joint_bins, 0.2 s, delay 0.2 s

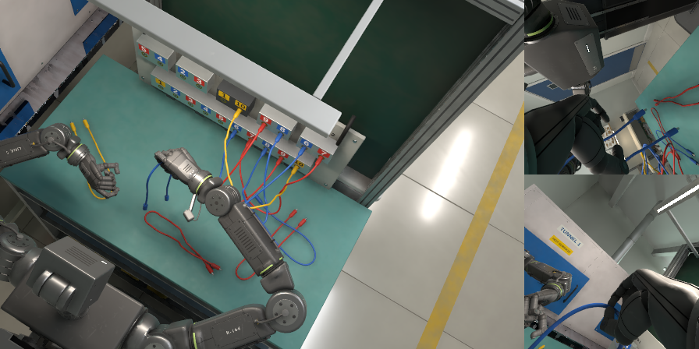R joints -67 133 86 114 159 -17 -47, 443 35 415, 11 73 -68, 15 66 73, 0, tips 15 31 90, 16 44 92, 5 38 53, -8 36 47, -18 35 43. L joints 40 72 -33 126 -40 59 46, 389 133 254, 52 -75 -41, 82 57 0, 24, tips 13 -14 91, 13 -65 91, 5 -37 62, -8 -34 56, -18 -32 50. Torso joints 657. Base. Camera 16 -312 1710, 38 8 -92, 49 -86 13

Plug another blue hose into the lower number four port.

148 100 112 149 120 130 141 1 128 128 128 128 128 128 128 128 128 128 128 128 128 128 128 128 128 128 128 128 128 128 75 128 128 128 128 128 128 128 128 128 128 128 128 128 128 128 128 128 128 128
